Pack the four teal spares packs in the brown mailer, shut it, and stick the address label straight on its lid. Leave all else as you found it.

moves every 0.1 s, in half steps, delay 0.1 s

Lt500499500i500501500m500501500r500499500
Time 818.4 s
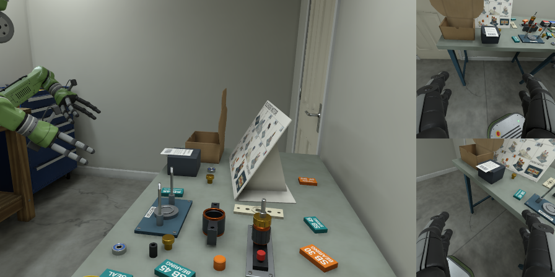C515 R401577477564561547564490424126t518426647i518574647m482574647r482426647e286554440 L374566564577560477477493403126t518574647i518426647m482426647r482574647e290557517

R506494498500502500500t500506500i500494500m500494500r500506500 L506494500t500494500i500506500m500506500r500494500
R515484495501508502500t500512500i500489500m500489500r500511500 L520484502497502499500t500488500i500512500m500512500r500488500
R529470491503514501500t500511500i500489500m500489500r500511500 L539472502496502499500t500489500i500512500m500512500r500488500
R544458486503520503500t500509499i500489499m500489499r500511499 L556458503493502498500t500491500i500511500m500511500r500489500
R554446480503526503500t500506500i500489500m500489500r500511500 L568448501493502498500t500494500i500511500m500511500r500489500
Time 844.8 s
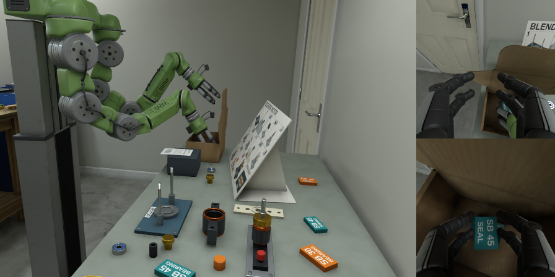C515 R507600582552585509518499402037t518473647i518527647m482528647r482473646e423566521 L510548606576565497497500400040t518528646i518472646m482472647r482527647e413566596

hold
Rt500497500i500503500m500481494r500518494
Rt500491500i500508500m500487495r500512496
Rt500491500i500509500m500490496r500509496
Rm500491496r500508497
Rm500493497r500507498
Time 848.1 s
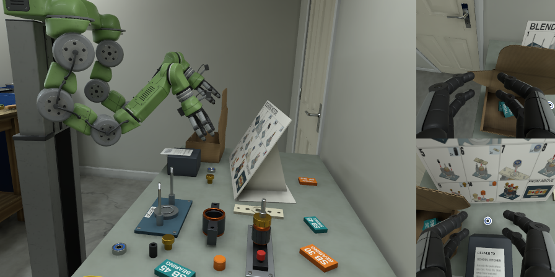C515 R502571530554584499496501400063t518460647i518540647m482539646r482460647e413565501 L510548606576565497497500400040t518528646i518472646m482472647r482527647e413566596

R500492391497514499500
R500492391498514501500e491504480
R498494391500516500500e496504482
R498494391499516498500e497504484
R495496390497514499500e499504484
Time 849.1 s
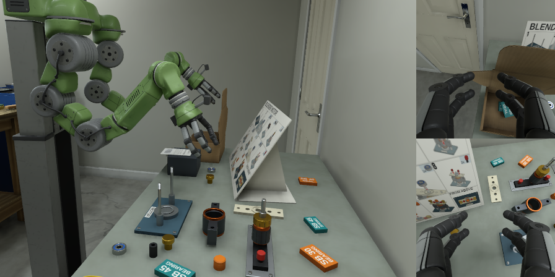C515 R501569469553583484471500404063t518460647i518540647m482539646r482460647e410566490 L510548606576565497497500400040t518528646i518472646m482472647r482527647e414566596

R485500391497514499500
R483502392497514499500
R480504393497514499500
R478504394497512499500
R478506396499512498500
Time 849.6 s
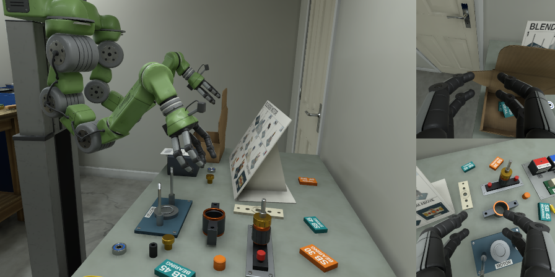C515 R497569440551583477459500409063t518460647i518540647m482539646r482460647e413565483 L510548606576565497497500400040t518528646i518472646m482472647r482527647e414566596

R474508395500512500500
R472512396498512501500
R470514396497510499500
R466518397497510499500
R465524400497508499500
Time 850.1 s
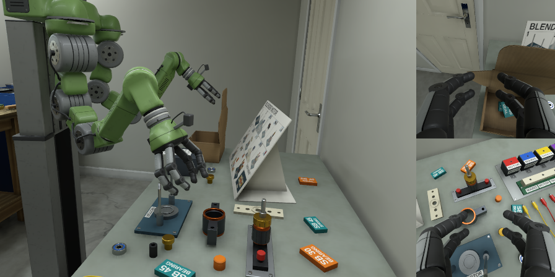C515 R491572414549583473451500413063t518460647i518540647m482539646r482460647e415564473 L510548606576565497497500400040t518528646i518472646m482472647r482527647e414566596

R464532404498506501500
R470544415
R477552430
R487548454
R496536476
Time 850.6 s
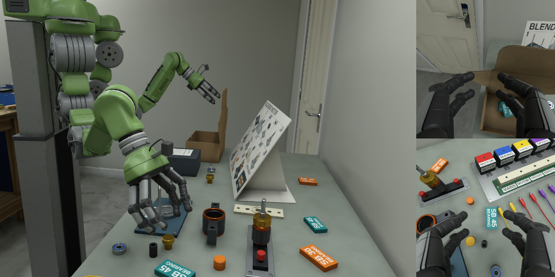C515 R483581389547583471447500415063t518460647i518540647m482539646r482460647e415564463 L510548606576565497497500400040t518528646i518472646m482472647r482527647e414566596

R500518494
L499500503499500498500
hold
hold
R499500503
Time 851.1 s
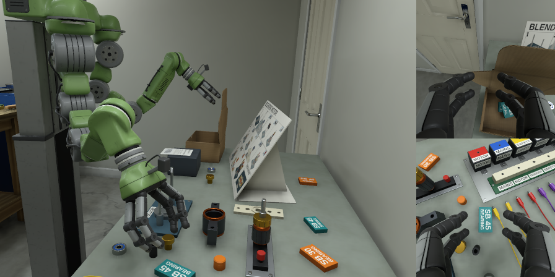C515 R482587384547583470447500415063t518460647i518540647m482539646r482460647e415566463 L510548606577564497497500400040t518528646i518472646m482472647r482527647e413566596

hold
R500506500t500505500i500495500m500495501r500505500e497492505 Le491490499
R504518499e496494506
R507536496499502498500t500505500i500495500m500495500e497504505
R511550494t500505500i500495500m500495500r500505500e501518502 Le502500499
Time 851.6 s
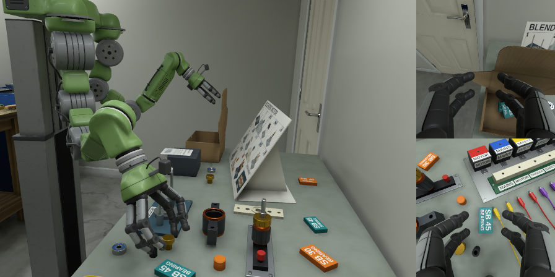C515 R482589384547583470447500415057t518464647i518537647m482536647r482463647e414565463 L510548606577564497497500400040t518528646i518472646m482472647r482527647e412565596

R512552492t500504500i500495500m500496500r500505500
R510546492t500504499i500494499m500494499r500506499
R507536496t500501500i500498500m500498500r500502500
R504526499r500501500
R502514499
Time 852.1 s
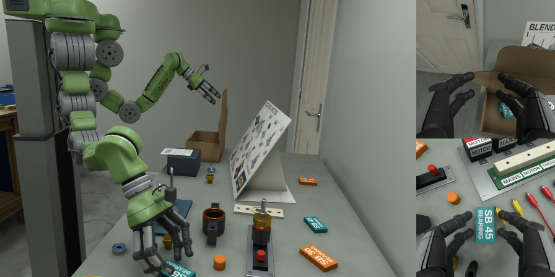C515 R485602382547583470446500416045t518469646i518530646m482530646r482469647e415568464 L510548606577564497497500400040t518528646i518472646m482472647r482527647e412565596

L497498503
hold
hold
hold
Rt500505500i500495500m500495500r500505500
hold
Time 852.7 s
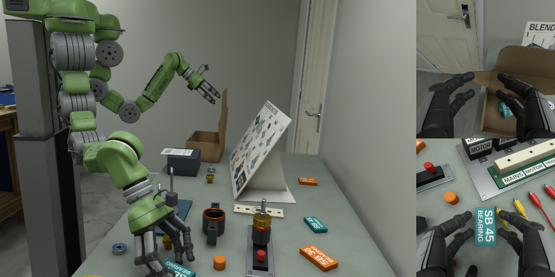C515 R486604381548583470446500416046t518469647i518531647m482531647r482469647e415568463 L510548606577564497497500400040t518528646i518472646m482472647r482527647e412565596

Rt500505500i500495500m500495500
R498502501t500501500i500498500m500498500r500502500
Rt500504499i500493499m500493499r500507499
Rt500508498i500488497m500487497r500513497
R499492504t500511497i500485495m500484495r500517495
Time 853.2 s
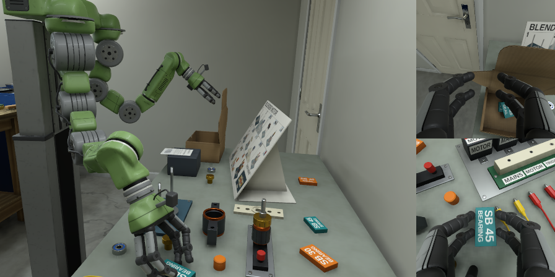C515 R486604381548583470446500416032t518475646i518523646m482526647r482473647e415568463 L510548606577564497497500400040t518528646i518472646m482472647r482527647e412565596

R501476510501502502500t500498501i500504501m500499500r500503500
R508454525
R519436544500502500500i500510503r500503500
R529432562500502500500
R536434577r500504500
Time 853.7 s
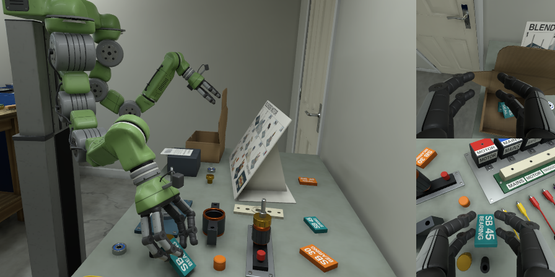C515 R489594388547583469445500416032t518476647i518524646m482527647r482473647e416567465 L510548606577564497497500400040t518528646i518472646m482472647r482527647e412565596

R536442585m500497500r500505500
R536448589501498502500m500496499r500505499
R534454592501494502500
R531460595503492501500m500495499r500505499
R527466601503490501500m500495499r500505499
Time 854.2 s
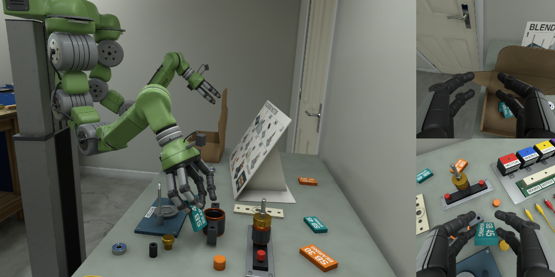C515 R498582408546583469446499416033t518475647i518524646m482527647r482474647e418564473 L510548606577564497497500400040t518528646i518472646m482472647r482527647e412565596

R524470604503490501500m500494499
R520476605502490499500
R513480605500488500500m500493498r500506498
R510484606501488502500
R506488608503488501500m500493498
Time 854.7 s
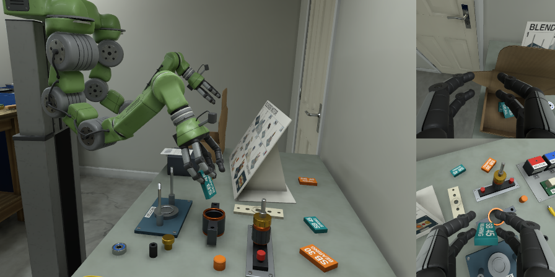C515 R504574438548584474454498411033t518475647i518524646m482526647r482474647e416562482 L510548606577564497497500400040t518528646i518472646m482472647r482527647e412565596

R502492609503486501500
R499496608503486501500m500493498r500507498
R496498609503486501500m500492498
R493500607503484501500
R491502608503484501500r500508498
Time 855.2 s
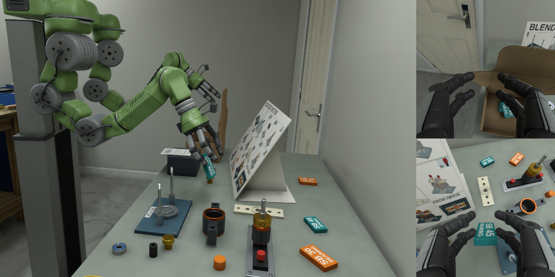C515 R505573466550584480465499406033t518475647i518524646m482526647r482474647e411562489 L510548606577564497497500400040t518528646i518472646m482472647r482527647e412565596

R489504607503486501500
R487506607502484499500m500491498
R486506606500484500500r500509498
R486506606501484502500
R486506606503484501500m500491498
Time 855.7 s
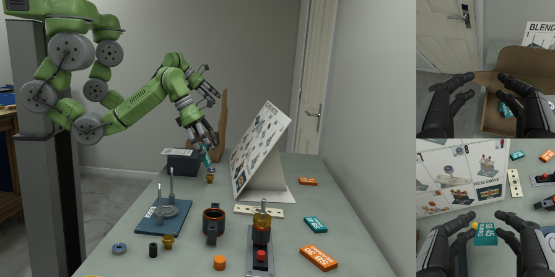C515 R502574495552584487478498402033t518475647i518524646m482526647r482474647e405562493 L510548606577564497497500400040t518528646i518472646m482472647r482527647e412565596

R489508607503484501500
R489508607503484501500m500490498r500510497
R489506607502484499500
R491506606502484499500
R493506606502484499500
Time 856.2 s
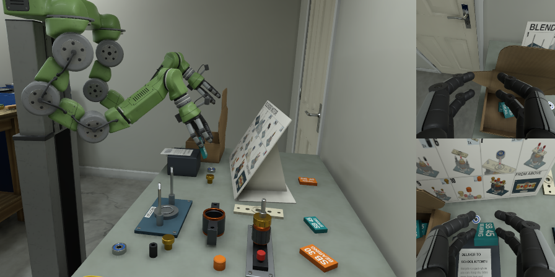C515 R500576523553585495492499400033t518475647i518524646m482526647r482474647e406561497 L510548606577564497497500400040t518528646i518472646m482472647r482527647e412565596

R494504605502484499500r500510497
R494504605502484499500m500489497
R497502606502484499500r500511498
R501502605503484501500
R501502605503484501500m500488497
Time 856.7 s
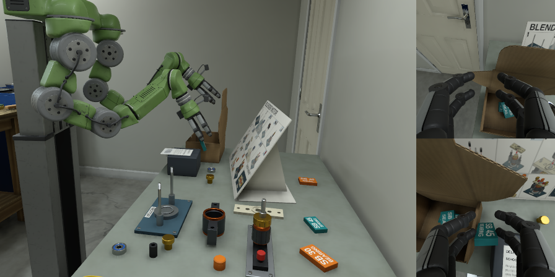C515 R499578549553585502504499400033t518475647i518524646m482526647r482475646e412559505 L510548606577564497497500400040t518528646i518472646m482472647r482527647e412565596

R502500602502486499500r500511497
R505500597502486499500
R503498581502488499500r500512497
R502498556m500487497
R499498530502496499500
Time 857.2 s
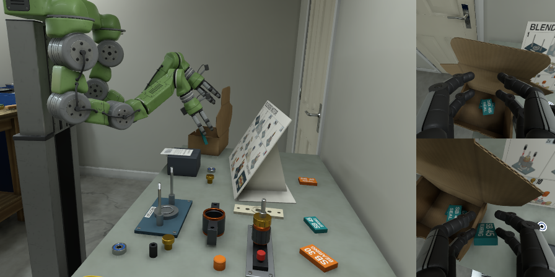C515 R501578577552585508517499401033t518475647i518524646m482526647r482474647e420555518 L510548607577564497497500400040t518528646i518472646m482472647r482527647e412565596

R499498511m500487496
Rr500512496
R499498496
Rm500487496
Rr500513496
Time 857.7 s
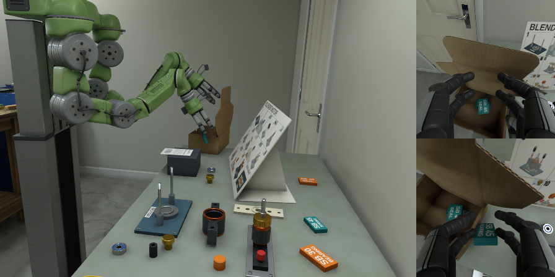C515 R501578580552585510518500402033t518475647i518524646m482525647r482474647e421554520 L510548606577564497497500400040t518528646i518472646m482472647r482527647e412565596

R497498497m500487496 L498500501t500503500i500497500m500497500r500503500
R494498489 L494508515t500508500i500492500m500492500r500509500
R489496480m500486496r500514496 L492518532500504500500r500508500
R485494473 L492534558500512500500
R486488469 L491548576503518501500
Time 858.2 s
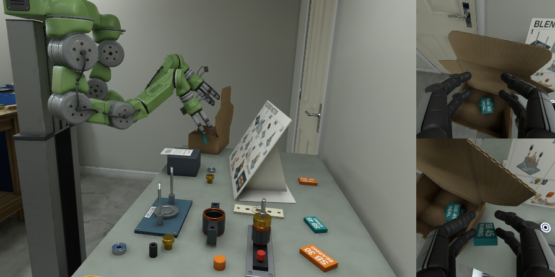C515 R500578577552585510518500402033t518475647i518524646m482525647r482474647e420554519 L509551611577564495494500400053t518535646i518466646m482465647r482534647e411566596

R489474466 L493558587502522499500
R491460467 L497564587500524500500
R493454466r500515496 L504570577500522500500
R494454468 L509572560502518499500
R495460472 L511560534502512499500
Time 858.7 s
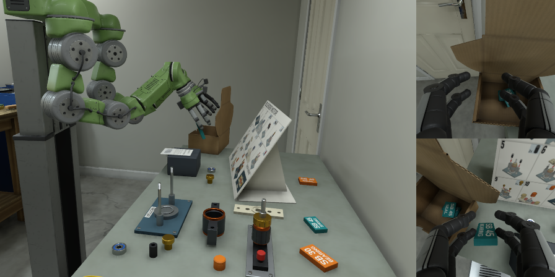C515 R498570569552585510518500402033t518475647i518524646m482525647r482474647e417553514 L509568633574564480474500403055t518536646i518465646m482464647r482535647e411568604

R495470478 L512540511502506499500
R496484487m500485496 L506520498
Rr500516496 L501504496500500500500
hold
Rr500516495
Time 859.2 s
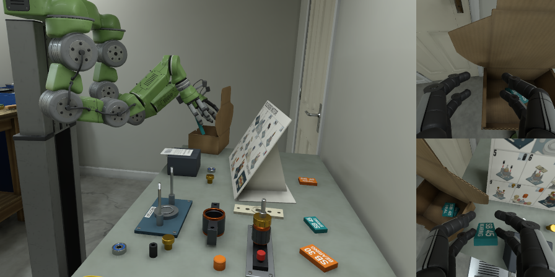C515 R497565566552585510518500402033t518475647i518524646m482525647r482474647e417551513 L512576635573564477470500405055t518536646i518465646m482464647r482535647e413570606

L497498499
Rr500516495
Rm500484495r500516495
L497496497
hold
hold
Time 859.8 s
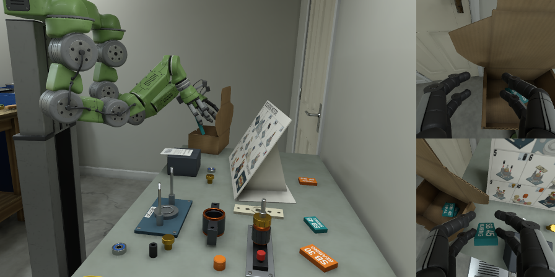C515 R497565566552585510518500402033t518475647i518524646m482526647r482475647e417551513 L512575635573564477470500405055t518536646i518465646m482464647r482535647e413570606

Rr500517495 L499498496
hold
Rm500483495 L501506497t500495500i500505500m500505500r500495500
L504522499
L508536498t500495500m500505500r500495500
L511544496t500495500i500505500m500505500r500495500
L513546494t500495500i500505500m500505500r500495500
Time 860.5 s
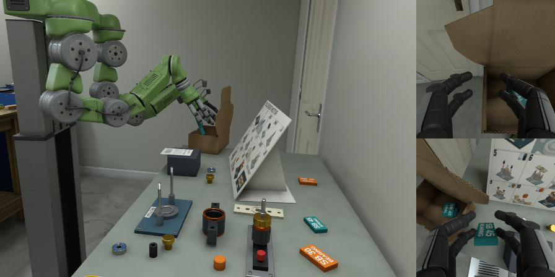C515 R497565566552585510518500402033t518475647i518524646m482526647r482475647e417551513 L513580635573564477470500405047t518531646i518469646m482468647r482531647e412571606

Rm500483494 L511548494t500495500i500505500m500505500r500495500
L508542493t500495500i500505500m500505500r500495500
Rm500482494 L506534487t500495500i500505500m500505500r500495500
L503524482502498499500t500495500i500505500m500505500r500495500
Rr500518494 L496512480t500495500i500505500m500505500r500495500
